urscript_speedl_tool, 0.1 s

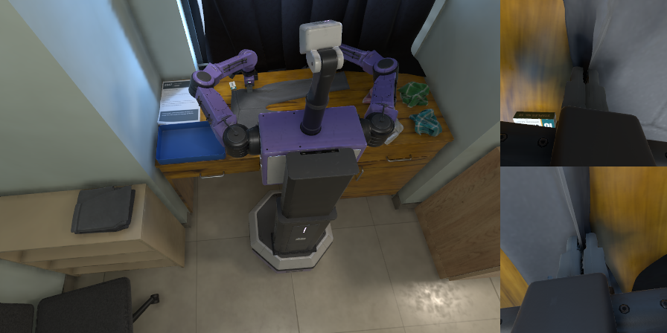R 331 1156 1147, 0 100 1, -8 -1 100, 7. L -53 1156 1080, 0 100 1, 8 1 -100, 4. Base. Camera 1179, -4 88 47, 100 4 0

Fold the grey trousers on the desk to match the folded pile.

speedl(in_tool([-0.004, -0.031, -0.083, -0.09, -0.02, 0.00]), a=5) # right
rq_move(241) # right
speedl(in_tool([0.003, 0.045, -0.091, 0.15, -0.02, 0.00]), a=5) # left
rq_move(255) # left
set_base([0.000, 0.000, 0.00])
